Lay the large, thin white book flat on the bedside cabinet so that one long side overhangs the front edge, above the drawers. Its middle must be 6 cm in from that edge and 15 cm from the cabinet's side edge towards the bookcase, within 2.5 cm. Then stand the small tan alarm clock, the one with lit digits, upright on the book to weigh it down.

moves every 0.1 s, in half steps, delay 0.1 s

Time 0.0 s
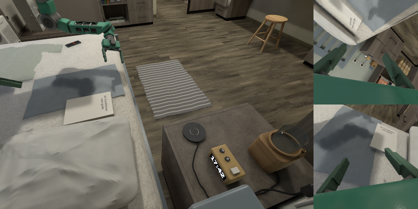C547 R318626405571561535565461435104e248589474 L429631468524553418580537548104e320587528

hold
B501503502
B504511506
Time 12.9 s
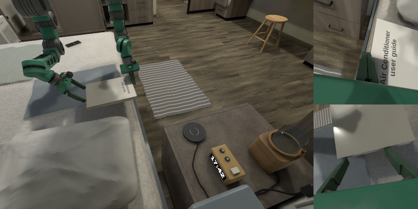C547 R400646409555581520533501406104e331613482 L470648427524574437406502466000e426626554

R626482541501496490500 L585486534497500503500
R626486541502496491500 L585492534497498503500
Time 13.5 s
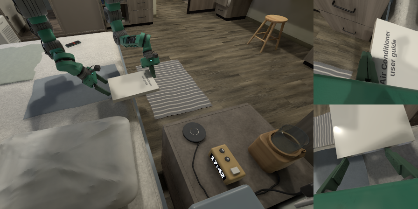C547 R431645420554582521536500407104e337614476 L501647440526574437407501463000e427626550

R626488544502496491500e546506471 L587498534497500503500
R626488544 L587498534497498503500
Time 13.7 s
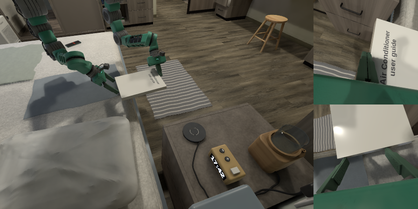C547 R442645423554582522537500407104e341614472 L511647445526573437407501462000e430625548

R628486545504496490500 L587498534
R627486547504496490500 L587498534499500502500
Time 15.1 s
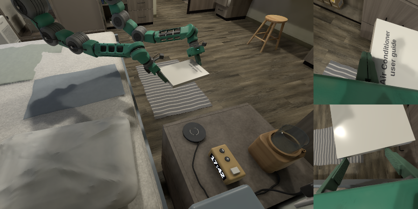C547 R509644446552582525543500410104e387595462 L577646472531573439410501456000e468615538

L495506493
L488504489497502503500
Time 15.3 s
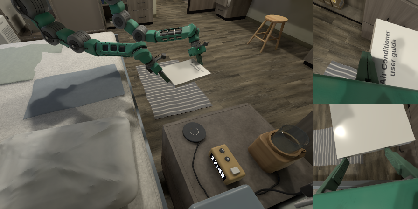C547 R510644447552581525544500410104e388594462 L578647473531573439410501456000e469614538

hold
hold
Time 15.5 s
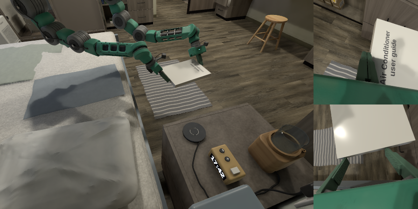C547 R510644447552581525544500410104e388594462 L578647473531573439411501455000e469614538

hold
B502499500
B510498500
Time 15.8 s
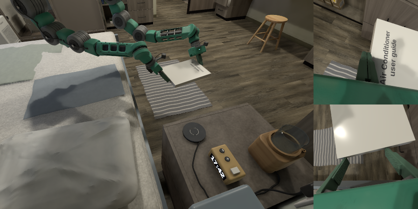C547 R510644447552581525544500410104e388594462 L578647473531573439411501455000e469614538

B521497500
L490500481 B532495500
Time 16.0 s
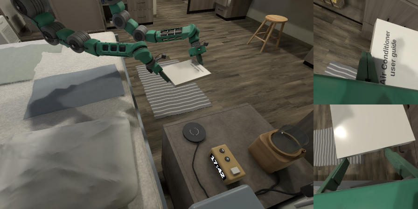C547 R511645446552581526544500410104e390594458 L578647472531573440411501455000e470614534

R528480501 B541493500
B550491500
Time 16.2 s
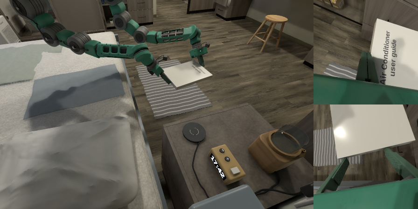C547 R514645438552581525544500410104e393594451 L582647465531573439411501455000e474614527

B557490500
B562490500
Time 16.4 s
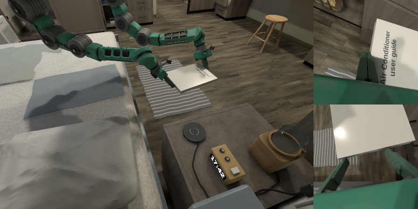C547 R520644428552581525544500410104e399594440 L587647454531573439411501455000e479614516

B565490500
B566489500
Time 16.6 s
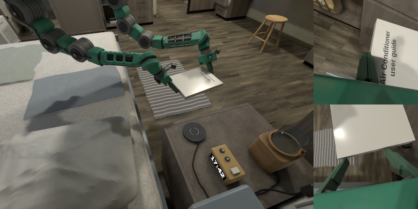C547 R525644415552581525544500410104e405594427 L593647441531573439411501455000e485614503

B567489500
B564489500
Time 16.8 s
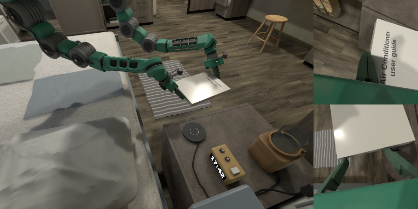C547 R532644402552581525544500410104e411594414 L600647428531573439411501455000e492614490

B561490500
B555491501
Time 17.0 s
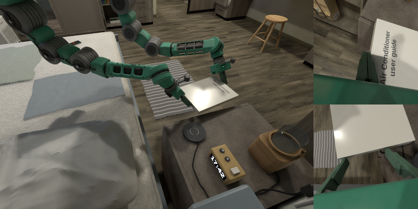C547 R538644389552581525544500410104e417594402 L606647415531573439411501455000e498614478

B547492501
B539493500
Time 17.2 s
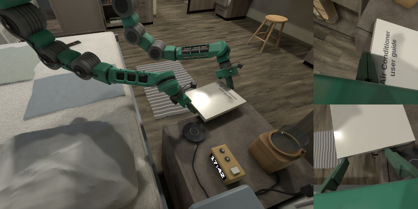C547 R544644378552581525544500410104e422594392 L611647405531573439411501455000e502614468

B529495500
B519497500
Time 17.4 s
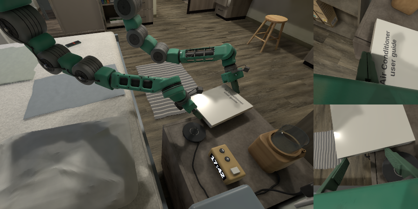C547 R547644371552581525544500410104e425594386 L615647397531573439411501455000e505614462

hold
hold
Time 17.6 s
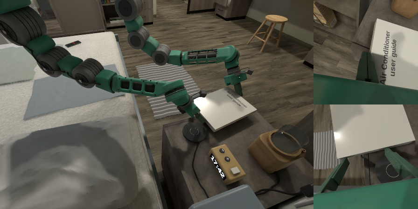C547 R549644368552581525544500410104e426594384 L616647394531573439411501455000e506614460

hold
hold
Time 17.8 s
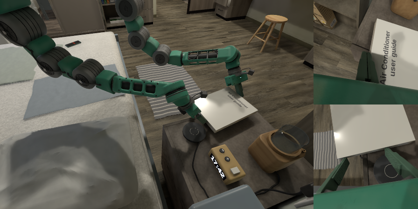C547 R548644369552581525544500410104e426594384 L616647395531573439411501455000e506614460

hold
hold
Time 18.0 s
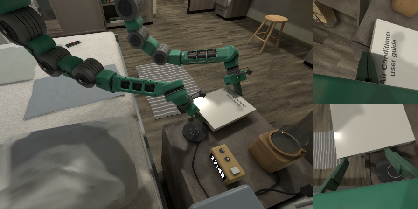C547 R548644370552581525544500410104e426594384 L615647396531573439411501455000e506614460

hold
hold
